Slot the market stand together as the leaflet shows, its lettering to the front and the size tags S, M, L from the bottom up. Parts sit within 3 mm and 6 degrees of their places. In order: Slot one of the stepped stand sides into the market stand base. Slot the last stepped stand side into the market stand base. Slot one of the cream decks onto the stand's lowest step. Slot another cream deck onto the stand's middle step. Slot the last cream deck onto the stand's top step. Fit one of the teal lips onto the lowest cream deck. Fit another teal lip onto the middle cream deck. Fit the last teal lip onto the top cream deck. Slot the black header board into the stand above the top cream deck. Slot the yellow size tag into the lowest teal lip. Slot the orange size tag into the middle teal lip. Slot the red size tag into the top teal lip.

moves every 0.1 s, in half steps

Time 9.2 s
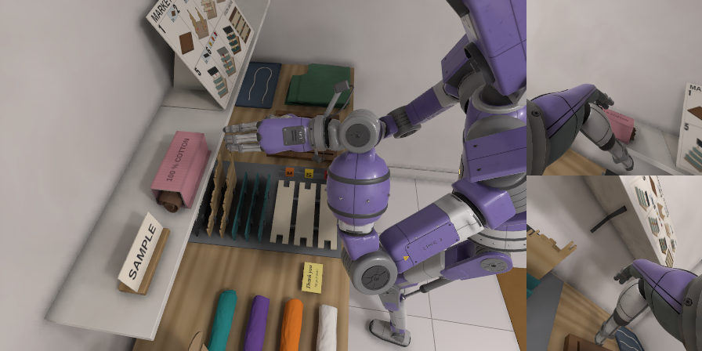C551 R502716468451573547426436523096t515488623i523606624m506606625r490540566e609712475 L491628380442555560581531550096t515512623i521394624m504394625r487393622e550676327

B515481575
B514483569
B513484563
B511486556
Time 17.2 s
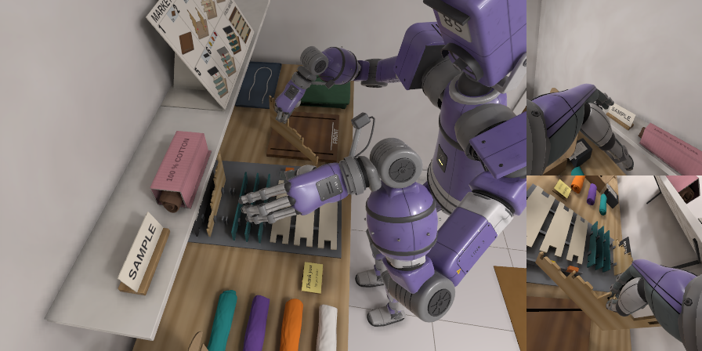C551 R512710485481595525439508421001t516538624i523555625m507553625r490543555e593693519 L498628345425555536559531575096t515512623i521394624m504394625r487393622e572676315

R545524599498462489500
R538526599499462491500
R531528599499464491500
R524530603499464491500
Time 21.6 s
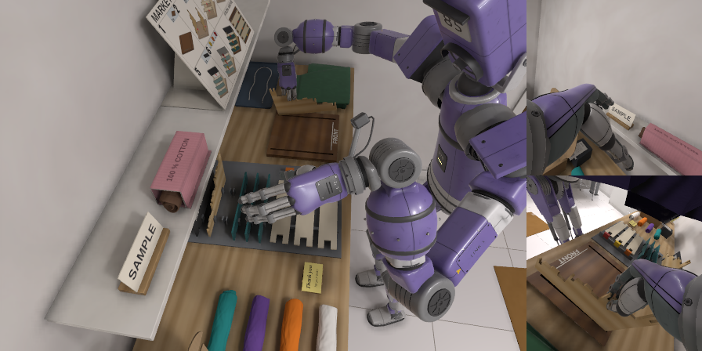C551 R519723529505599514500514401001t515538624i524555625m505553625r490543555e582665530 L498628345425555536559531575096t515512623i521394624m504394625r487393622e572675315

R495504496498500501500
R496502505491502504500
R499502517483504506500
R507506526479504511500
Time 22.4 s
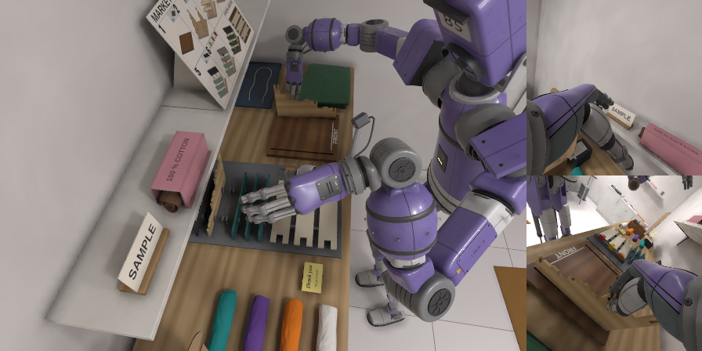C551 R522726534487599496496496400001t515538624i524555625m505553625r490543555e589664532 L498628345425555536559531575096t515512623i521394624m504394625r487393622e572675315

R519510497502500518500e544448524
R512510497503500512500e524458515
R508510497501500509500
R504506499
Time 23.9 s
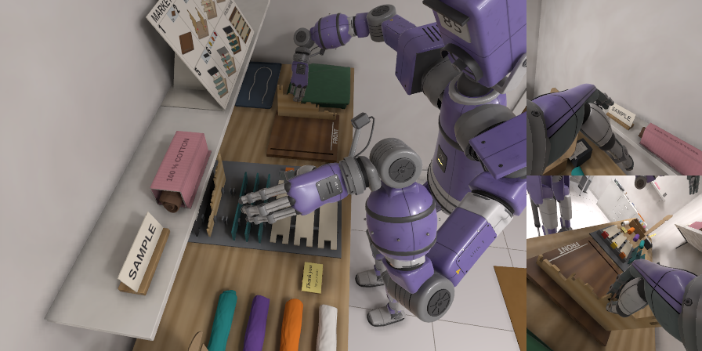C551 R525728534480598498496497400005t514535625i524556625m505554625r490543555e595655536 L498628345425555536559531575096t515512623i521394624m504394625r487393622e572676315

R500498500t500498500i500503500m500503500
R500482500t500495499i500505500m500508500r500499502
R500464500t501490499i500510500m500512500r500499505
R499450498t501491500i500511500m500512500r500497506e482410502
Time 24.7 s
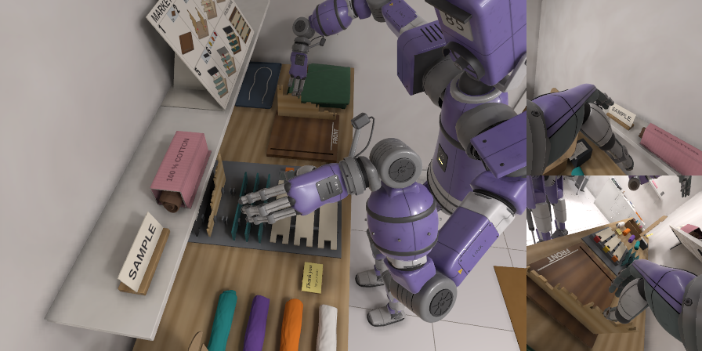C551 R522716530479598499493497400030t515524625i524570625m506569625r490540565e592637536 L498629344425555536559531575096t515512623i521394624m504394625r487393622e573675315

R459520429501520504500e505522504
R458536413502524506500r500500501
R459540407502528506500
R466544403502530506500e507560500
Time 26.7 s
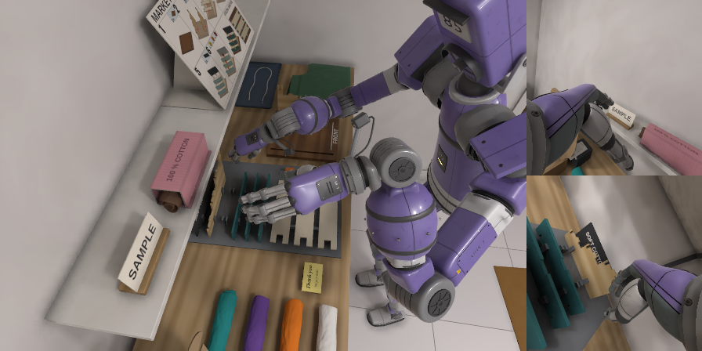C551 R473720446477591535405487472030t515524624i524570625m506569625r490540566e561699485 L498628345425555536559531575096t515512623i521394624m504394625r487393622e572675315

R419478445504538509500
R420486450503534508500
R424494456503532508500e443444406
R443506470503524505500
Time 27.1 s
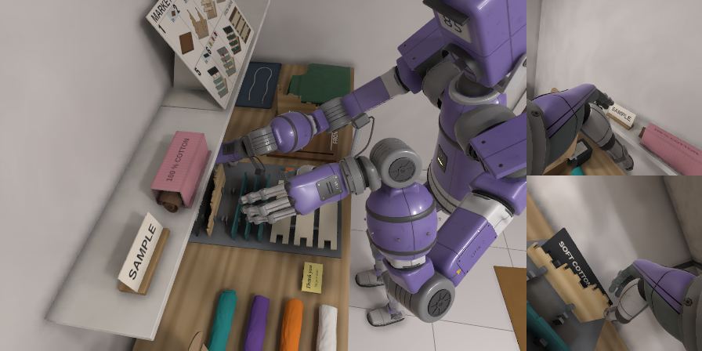C551 R457716436482589542402482497030t515524624i524570625m506569625r490540566e548691462 L498628344425555536559531575096t515512623i521394624m504394625r487393622e572675315

R461514485502516503500
R481518496
R493510500
hold
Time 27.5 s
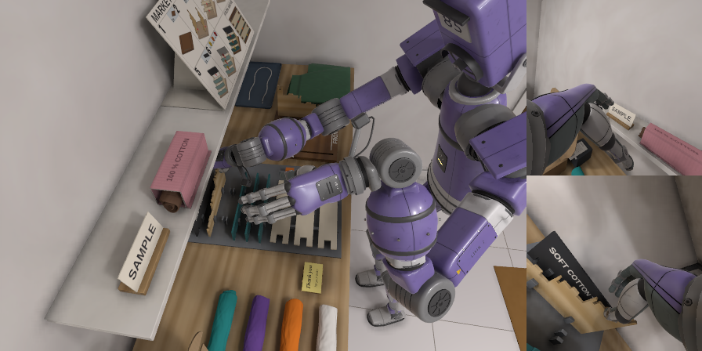C551 R452718433484588544402480504030t515524624i524570625m506569625r490540566e545686455 L498628345425555536559531575096t515512623i521394624m504394625r487393622e572675315

hold
hold
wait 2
R499502503
hold
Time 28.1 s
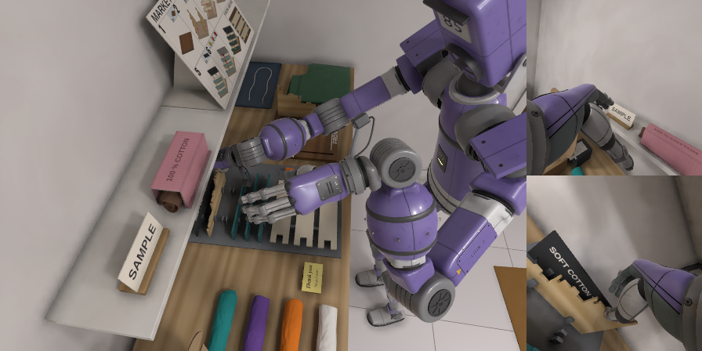C551 R452719434484588544402480503030t515524624i524570625m506569625r490540566e545686455 L498628345425555536559531575096t515512623i521394624m504394625r487393622e572675315

hold
hold
R500520500499502503500t500505500i500496500m500496500
R500538500m500495500
R500548500t500505500i500496500m500495500
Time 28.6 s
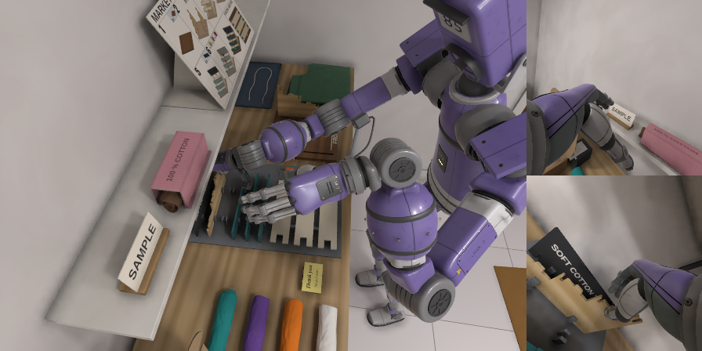C551 R452723434483588544402479504024t515528624i524567625m506566625r490540566e546687455 L498628345425555536559531575096t515512623i521394624m504394625r487393622e572675315

R500542500t500505500i500496500m500495500
R500534500t500504500i500496500m500495500
R500520500t500504500i500496500m500495500
R500510500t500505500i500496500m500495500
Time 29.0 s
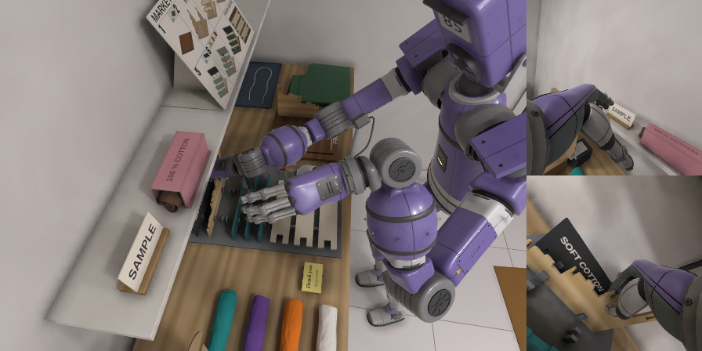C551 R451730434483588544402479504014t515533625i524562625m506560625r490540566e547688454 L498628344425555536559531575096t515512623i521394624m504394625r487393622e572675315

R500506500i500496500m500495500
Rt500505500i500496500m500495500
R500500500t500505500i500495500m500495500
Rt499500500i500495500m500499500
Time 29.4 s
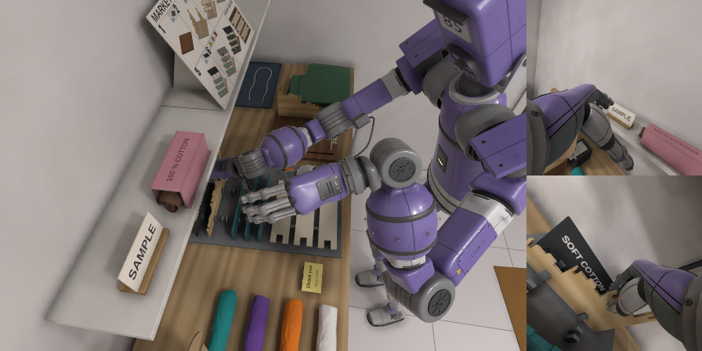C551 R451730434483588544402479504005t515537625i524557625m506556626r490540566e547689454 L498628345425555536559531575096t515512623i521394624m504394625r487393622e572675315

Ri500495500m500500499
Rt500504499i499499500m500497499
Rt501512497i499498499m500494498r500500499
Rt502519494i498495498m499492497r500500497
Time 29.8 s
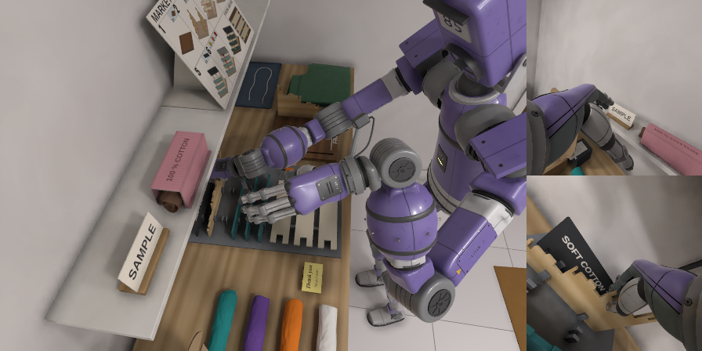C551 R451730434483588544402479504003t515537625i524555626m507555626r490540566e547689454 L498628345425555536559531575096t515512623i521394624m504394625r487393622e572675315

R500498500t502521492i498492496m499490495
R498490501498500494500t502519493r500500497
R497482499498500487500m499489495r500500497
R496474498497500485500
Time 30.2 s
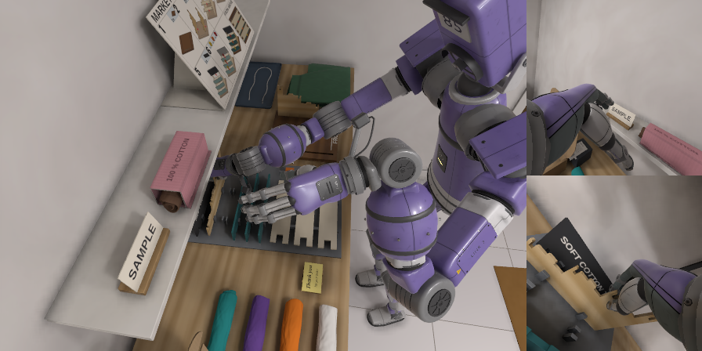C551 R451728434487589543401484504001t515539625i523555625m507555626r490540562e546687453 L498628345425555536559531575096t515512623i521394624m504394625r487393622e572675315

R499468498499500484500r500500497
R504458499498498489500
R513452501498494494500r500501497
R534448502499484496500
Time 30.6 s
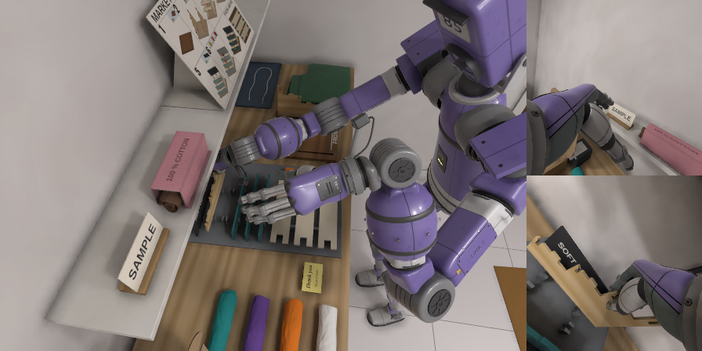C551 R453720434493591542400492502001t515539625i523555625m506554626r490540559e544684454 L498628344425555536559531575096t515512623i521394624m504394625r487393622e572675315

R557444503498474494500
R575444506497468492500r500501498e525536575
R584448508499464491500e525528575
R585456509499462491500
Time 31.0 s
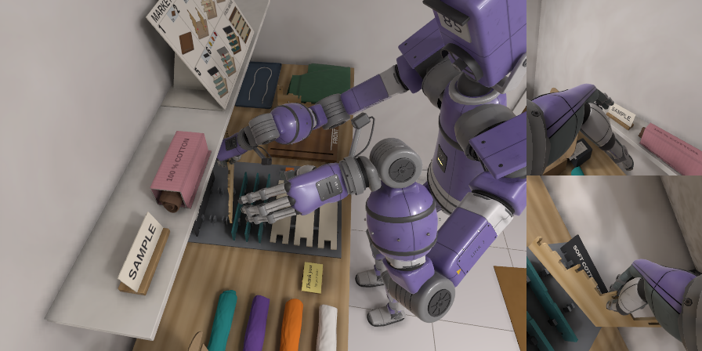C551 R467709435488591539402496481001t515538625i523555625m506554626r490542556e548691468 L498628345425555536559531575096t515512623i521394624m504394625r487393622e572675315

R582464513498462489500t501519493r500501499
R582472520498462489500
R580480524500464488500
R576490529500464488500
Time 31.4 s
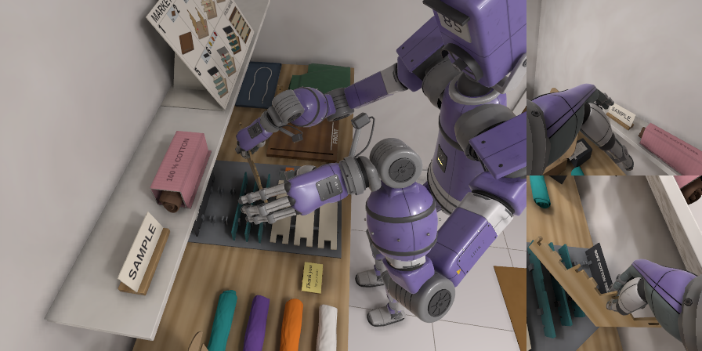C551 R483703438484593534411501455001t515538625i523555625m506553626r490543556e555694481 L498628345425555536559531575096t515512623i521394624m504394625r487393622e572675315

R569498534498462489500
R563506542498462489500
R558514548498464489500
R551522553498464489500
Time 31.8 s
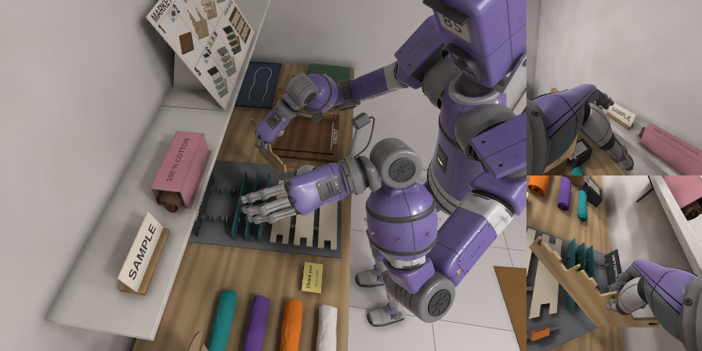C551 R497704446481594529426506433001t515538625i523555625m506553626r490543555e564696495 L498628345425555536559531575096t515512623i521394624m504394625r487393622e572675315

R545528559498462489500
R538530561498462489500
R533530562498464489500
R527532564498464489500
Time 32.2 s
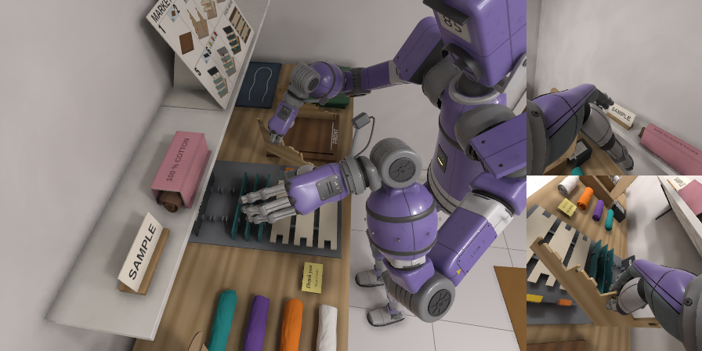C551 R505710458481596522448510415001t515538625i523555625m506553626r490543555e576693510 L498628345425555536559531575096t515512623i521394624m504394625r487393622e572675315

R523532564497464492500
R518532565497462492500
R516532566499462491500
R513530561499464491500t500519493i499493498m499491495
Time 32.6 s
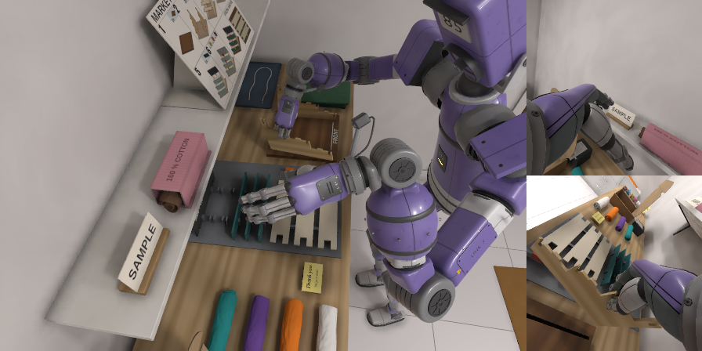C551 R510717472481597516474510404001t515538625i523555625m506553626r490543555e584688519 L498628345425555536559531575096t515512623i521394624m504394625r487393622e572675315

R510528556499468491500
R507520543498474494500
R505514530499482496500
hold
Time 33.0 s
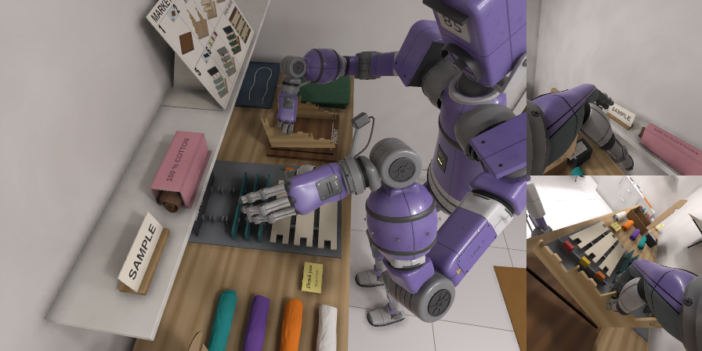C551 R511721481483598511493510401001t515538625i524555625m505553625r490543555e586686521 L498628345425555536559531575096t515512623i521394624m504394625r487393622e572675315

R501502504
hold
hold
hold
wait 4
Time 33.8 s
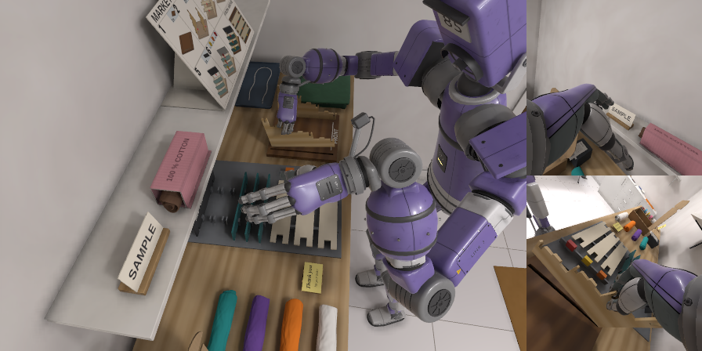C551 R511722481483598511494510401001t515538625i524555625m505553625r490543555e586686521 L498628345425555536559531575096t515512623i521394624m504394625r487393622e572675315

hold
R501500497
hold
hold
hold
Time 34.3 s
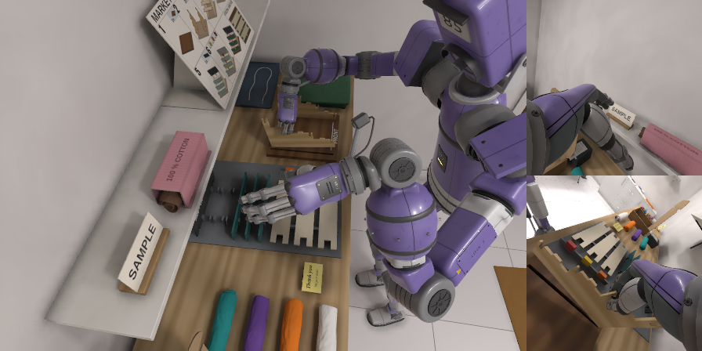C551 R512722481483598511494510401001t515538625i524555625m505553625r490543555e586686521 L498628345425555536559531575096t515512623i521394624m504394625r487393622e572675315

R500500500503494498500
R499500498507492496500
R498500497508492497500
R499500498506492498500
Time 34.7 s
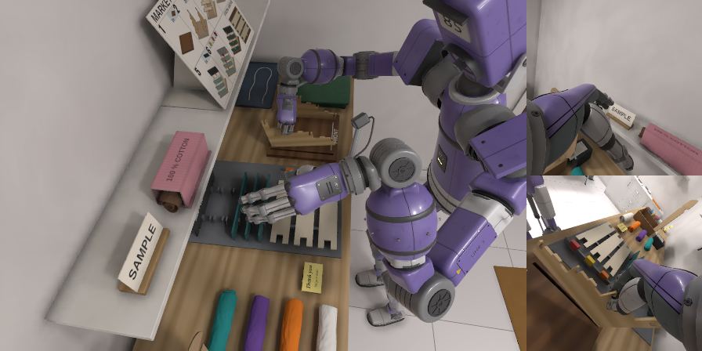C551 R511722481484598515499515401001t515538625i524555625m505553625r490543555e583685521 L498628344425555536559531575096t515512623i521394624m504394625r487393622e572675315

hold
R500500500502498499500
hold
hold
hold
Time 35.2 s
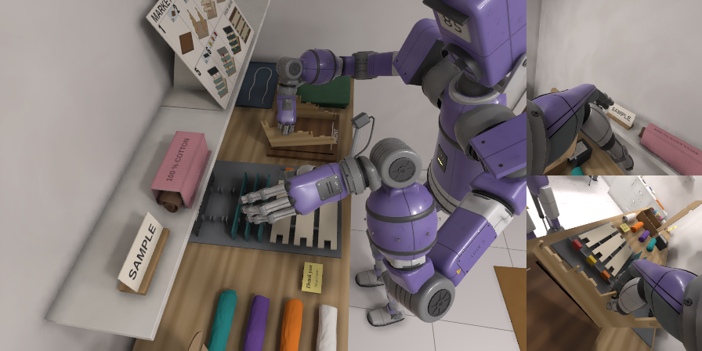C551 R511722481485598515501516401001t515538625i524555625m505553625r490543555e582685520 L498628345425555536559531575096t515512623i521394624m504394625r487393622e572675315

R499506498
R497512499499502498500
R497514499
R496512498
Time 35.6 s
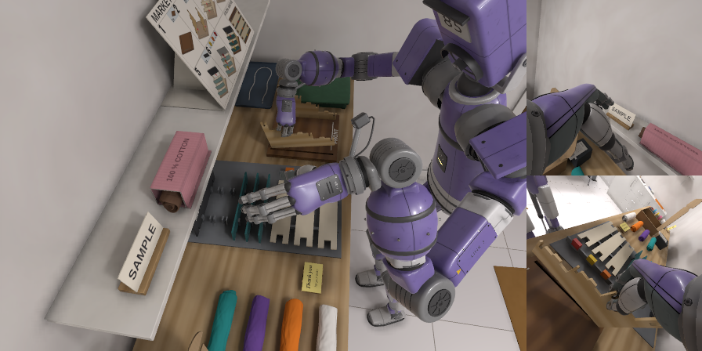C551 R511724481486598515500515401001t515538625i524555625m505553625r490543555e582686520 L498628345425555536559531575096t515512623i521394624m504394625r487393622e572675315

R497508495t499519493i498492497
R494504494
R495502503492502503500
R498502516483504506500
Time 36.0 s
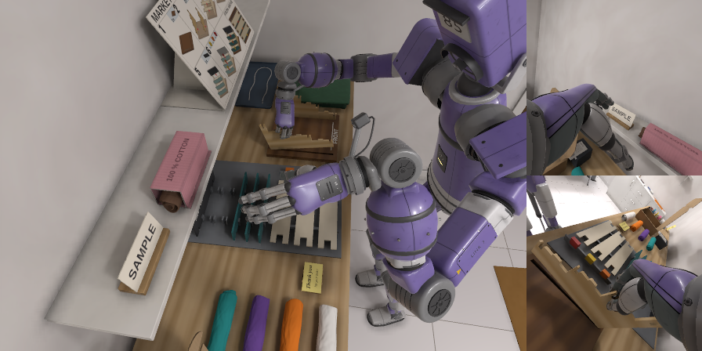C551 R510725480485598513499513401001t515538625i523555625m505553625r490543555e582687519 L498628344425555536559531575096t515512623i521394624m504394625r487393622e572675315

R507506526477504512500
R517510530476504518500
R523512521484502520500
R524514511493500522500
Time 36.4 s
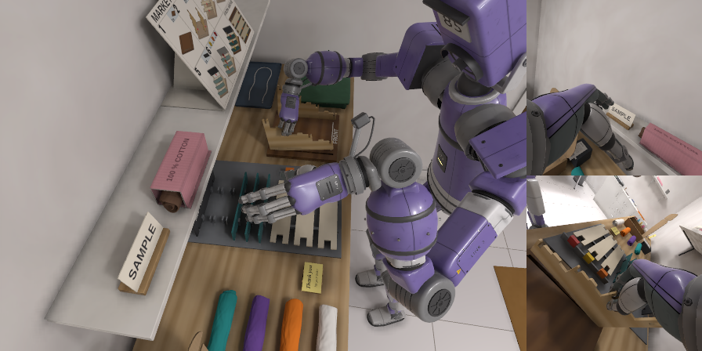C551 R512727485474597499496498400001t514538625i523555625m505553625r490543555e593688522 L498628345425555536559531575096t515512623i521394624m504394625r487393622e572675315

R520514501500500522500
R518512498502500518500
R512510497503500512500
R509510499503500508500
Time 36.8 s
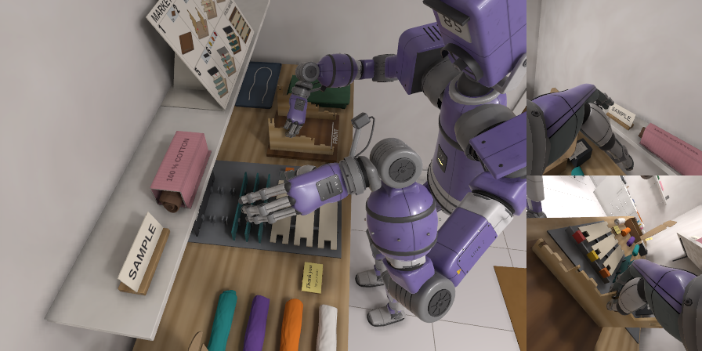C551 R516729485462592499497498400001t515538625i523555625m505553625r490543555e603691522 L498628345425555536559531575096t515512623i521394624m504394625r487393622e572675315

R504508499
R503506498
R502504499499500498500
hold
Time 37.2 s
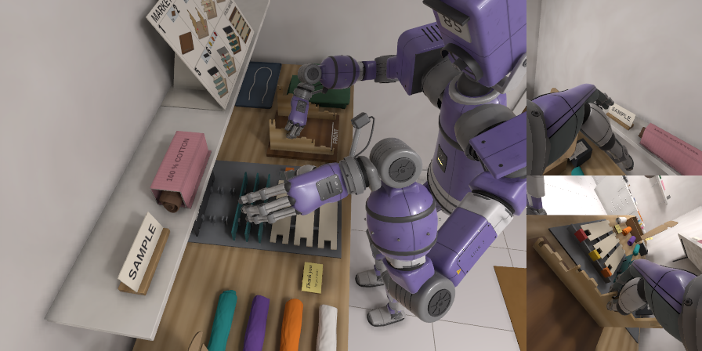C551 R516730484460592500496498400001t514538625i523555625m505553625r490543555e604691522 L498628344425555536559531575096t515512623i521394624m504394625r487393622e572675315

hold
Rt500514495i499494498m500493497
R502500499t500505498i500498499m500498499
Rt500499500i500501500m500501500
Rt500499500i500502500
R500500500t500499500i500502500m500502500
R500498500t500498500i500502500m500502500
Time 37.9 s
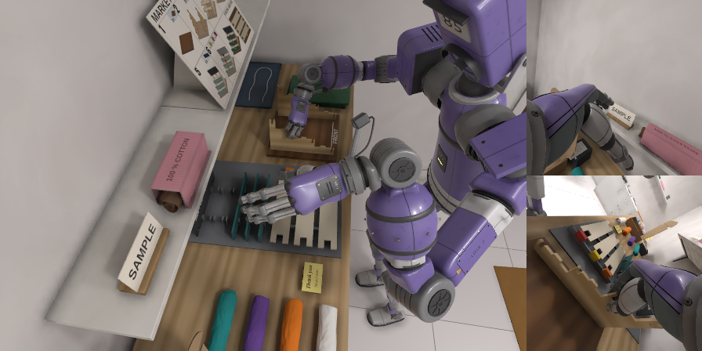C551 R516731484461592499496498400005t514536625i523557625m506555625r490543555e604691522 L498628345425555536559531575096t515512623i521394624m504394625r487393622e572675315

R500482500t500495500i500505500m500506500r500499502
R500466500t501490499i500510500m500511500r500499505
R501458502500502500500t501487499i500515500m500515500r500499505
R501456504500506500500t501484499i500517500m501517500r500499506
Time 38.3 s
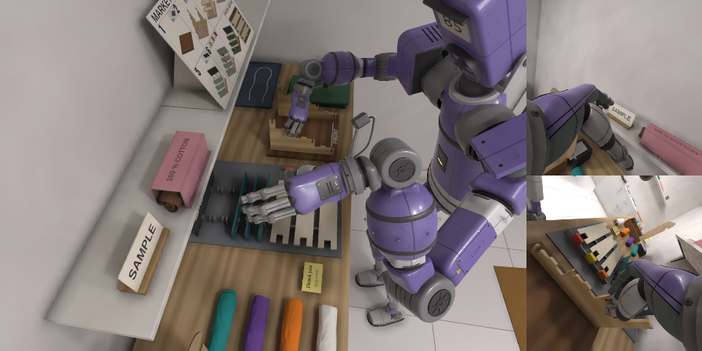C551 R516725484461592500496498400025t515527624i523567625m506566625r490542560e604689524 L498628345425555536559531575096t515512623i521394624m504394625r487393622e572675315

R502456506498514497500t500483500i500518500m501518500r500499505
R507458510494522494500t500483500i500517500m500517500r500499505
R509454513494530494500i500510500m500511500
R510448515494534494500
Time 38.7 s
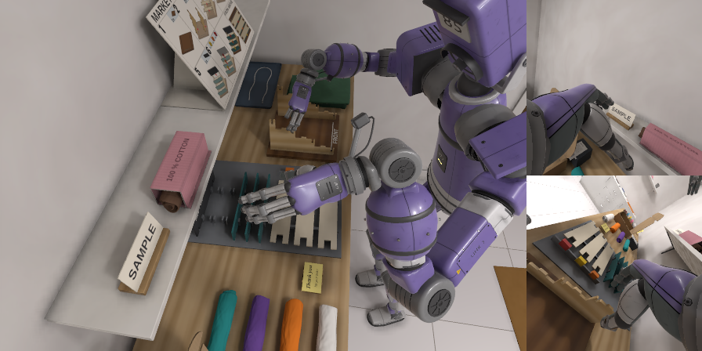C551 R518715487464593503481495402065t515507624i523588626m506586626r490540566e606687526 L498628345425555536559531575096t515512623i521394624m504394625r487393622e572675315

R511444517493536493500
R511444517491536494500
R509446518491534494500
R508448516493534493500
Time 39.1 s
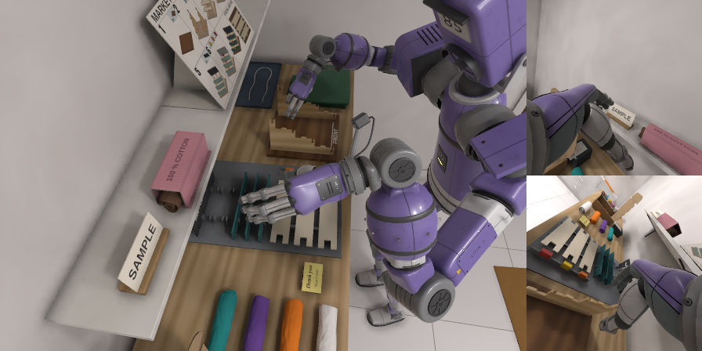C551 R520704490469595506457491410068t515505624i523588626m506588625r490540566e609685527 L498628345425555536559531575096t515512623i521394624m504394625r487393622e572675315

R508454516493536493500
R509458513493536493500
R508462512493532493500
R505468508494528494500
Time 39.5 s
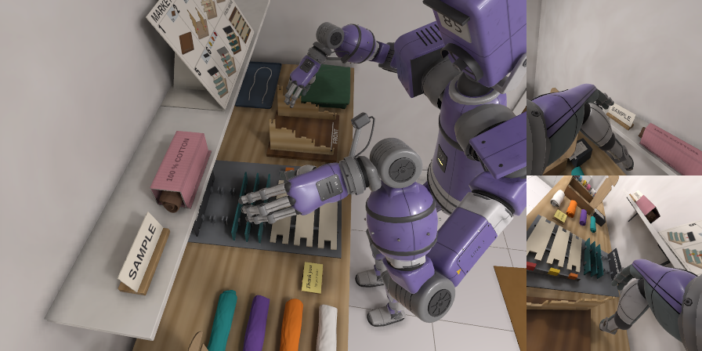C551 R522695493476597508435490424068t515505624i523588626m506588625r490540566e610683528 L498628344425555536559531575096t515512623i521394624m504394625r487393622e572675315

R503476508495524496500
R502484506496516498500
R502492503499508498500
hold
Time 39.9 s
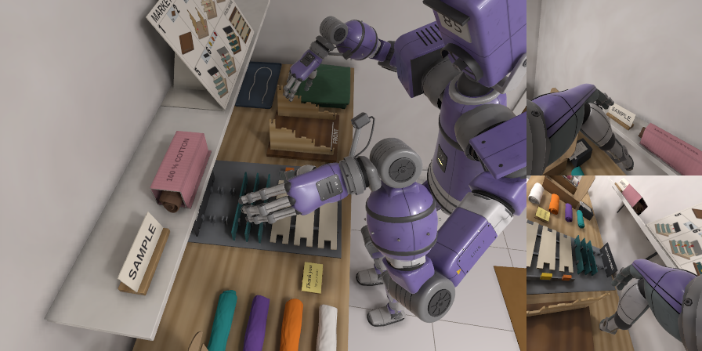C551 R523691495479597508426489434068t515505624i523588626m506588625r490540566e610683528 L498628345425555536559531575096t515512623i521394624m504394625r487393622e572675315

R500500500
hold
hold
B500503499
B501507499
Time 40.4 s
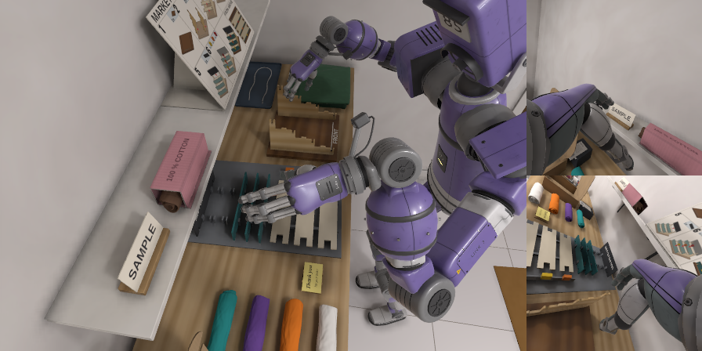C551 R523691494479597508426490434068t515505624i523588626m506588625r490540566e610682528 L498628345425555536559531575096t515512623i521394624m504394625r487393622e572675315

B502513498
B503518498
B503524497
B504528496
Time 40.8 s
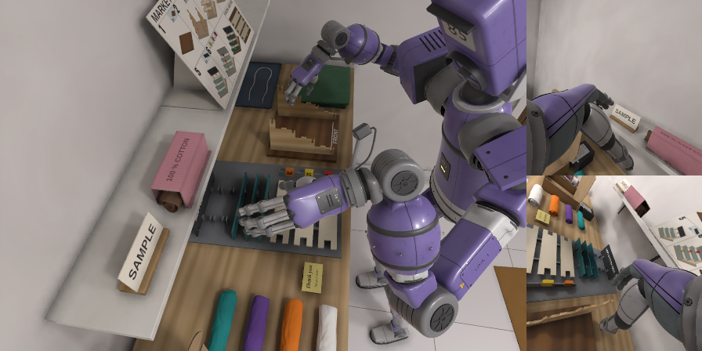C551 R523691487479597508425490434068t515505624i523588626m506588625r490540566e610682521 L498628337425555537559531574096t515512623i521394624m504394625r487393622e571675308

B504531495
B504533495
B505535495
B506538494
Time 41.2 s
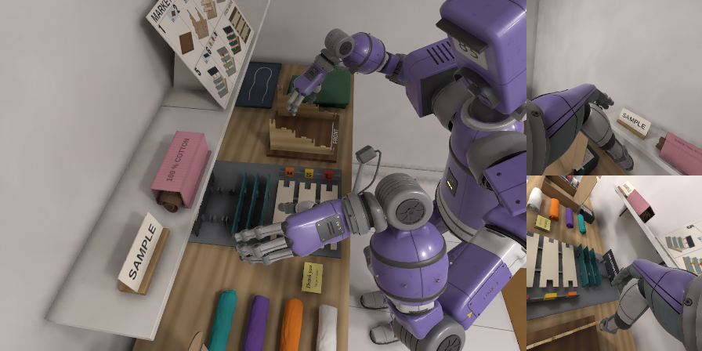C551 R524691474479597508424490435068t515505624i523588626m506588625r490540566e612683507 L497628325426555538560531573096t515512623i521394624m504394625r487393622e570675295

B506539494
B505538494
B505537495
B505534495
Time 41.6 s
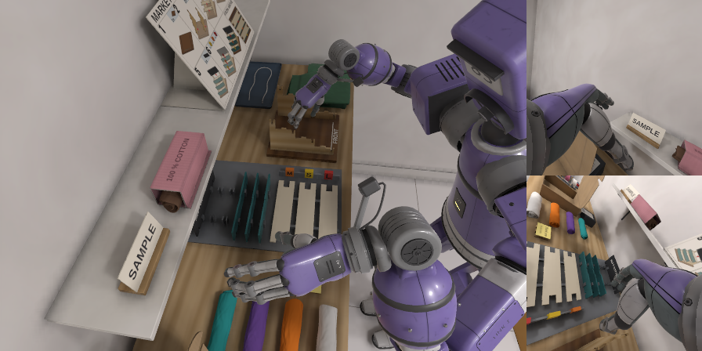C551 R525691459479597509423490437068t515505624i523588626m506588625r490540566e613683491 L495628310426555539562531572096t515512623i521394624m504394625r487393622e568675280

B504531495
B504528495
B503524497
B503520497
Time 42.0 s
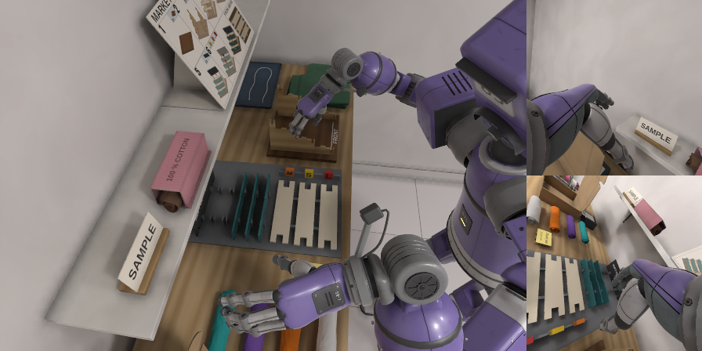C551 R526691449480597509423490437068t515505624i523588626m506588625r490540566e614682479 L494628300427555540562531572096t515512623i521394624m504394625r487393622e566675268

B502515498
B501510499
hold
hold
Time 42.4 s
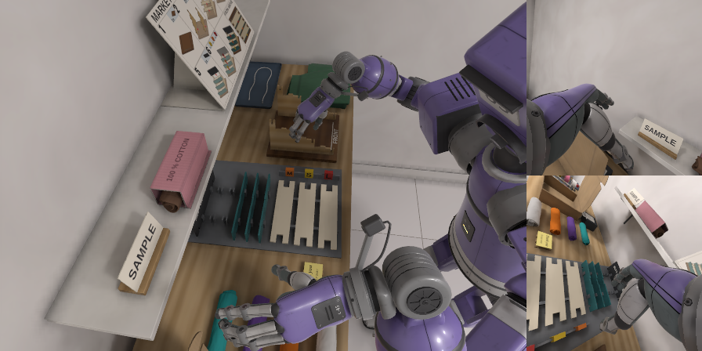C551 R526691446480597509422490438068t515505624i523588626m506588625r490540566e614682475 L493628297427555540563531571096t515512623i521394624m504394625r487393622e565675264

hold
hold
hold
hold
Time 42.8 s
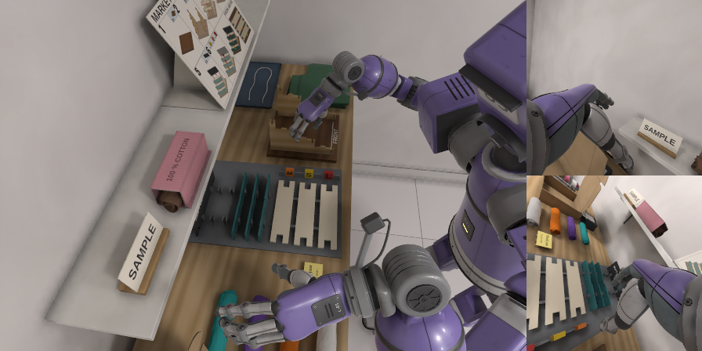C551 R526691446480597509422490438068t515505624i523588626m506588625r490540566e614682475 L493628297427555540563531571096t515512623i521394624m504394625r487393622e565675264

hold
hold
R503514491499506498500
R507530481496512498500
R511552469495520496500
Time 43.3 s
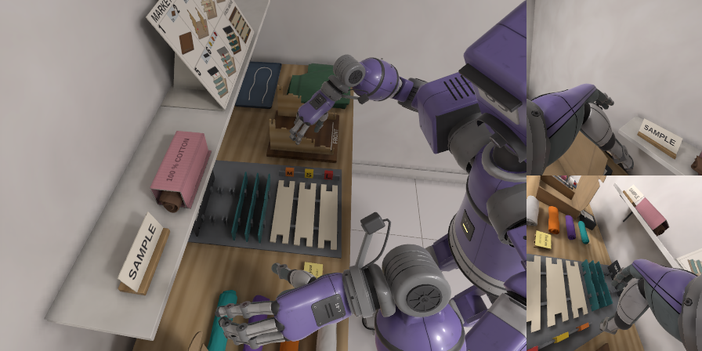C551 R527694444481598509420490441068t515505624i523588626m506588625r490540566e616684474 L493628298427555540563531571096t515512623i521394624m504394625r487393622e565675264

R512568459495528496500
R511580455494532494500
R510586453492534495500
R511586450492532495500
